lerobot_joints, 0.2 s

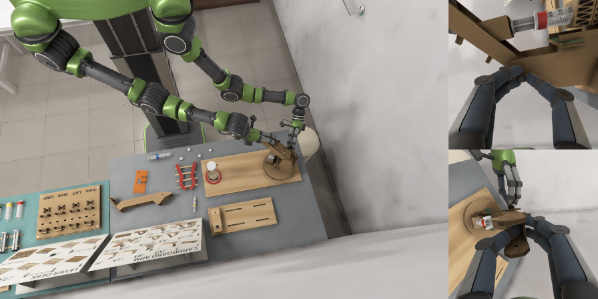R joints -60 62 36 13 -81 -10, 449 537 1069, 18 83 -52, 30 46 84, 0, tips 0 -8 145, 12 6 146, -12 6 146. L joints 73 27 62 54 -89 -109, 450 654 956, 88 -48 4, 15 21 -97, 5, tips 0 12 145, 12 -10 146, -12 -10 146. Torso joints 637. Base. Camera 852 271 2096, -36 5 -93, 17 98 -1
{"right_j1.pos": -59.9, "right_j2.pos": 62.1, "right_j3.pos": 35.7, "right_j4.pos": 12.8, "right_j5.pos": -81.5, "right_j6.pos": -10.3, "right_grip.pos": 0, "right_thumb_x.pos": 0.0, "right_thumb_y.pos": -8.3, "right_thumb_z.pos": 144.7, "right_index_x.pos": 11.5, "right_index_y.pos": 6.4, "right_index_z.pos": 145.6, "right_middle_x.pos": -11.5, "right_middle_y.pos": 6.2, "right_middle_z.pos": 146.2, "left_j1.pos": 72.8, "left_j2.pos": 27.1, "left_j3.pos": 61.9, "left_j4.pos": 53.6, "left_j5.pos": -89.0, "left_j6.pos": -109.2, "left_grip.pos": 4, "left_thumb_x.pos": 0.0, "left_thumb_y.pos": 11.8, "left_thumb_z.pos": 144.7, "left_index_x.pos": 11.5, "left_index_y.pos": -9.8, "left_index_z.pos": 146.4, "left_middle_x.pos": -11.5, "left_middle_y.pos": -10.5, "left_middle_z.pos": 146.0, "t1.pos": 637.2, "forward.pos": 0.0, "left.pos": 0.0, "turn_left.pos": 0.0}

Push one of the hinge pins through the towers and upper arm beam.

{"right_j1.pos": -59.9, "right_j2.pos": 62.1, "right_j3.pos": 35.6, "right_j4.pos": 12.8, "right_j5.pos": -81.4, "right_j6.pos": -10.4, "right_grip.pos": 0, "right_thumb_x.pos": 0.0, "right_thumb_y.pos": 15.8, "right_thumb_z.pos": 132.2, "right_index_x.pos": 11.5, "right_index_y.pos": -17.6, "right_index_z.pos": 131.2, "right_middle_x.pos": -11.5, "right_middle_y.pos": -19.6, "right_middle_z.pos": 130.3, "left_j1.pos": 72.3, "left_j2.pos": 27.0, "left_j3.pos": 62.1, "left_j4.pos": 53.6, "left_j5.pos": -88.6, "left_j6.pos": -108.8, "left_grip.pos": 0, "left_thumb_x.pos": 0.0, "left_thumb_y.pos": 4.0, "left_thumb_z.pos": 141.8, "left_index_x.pos": 11.5, "left_index_y.pos": -1.9, "left_index_z.pos": 143.4, "left_middle_x.pos": -11.5, "left_middle_y.pos": -3.8, "left_middle_z.pos": 143.3, "t1.pos": 637.1, "forward.pos": 0.0, "left.pos": 0.0, "turn_left.pos": 0.0}
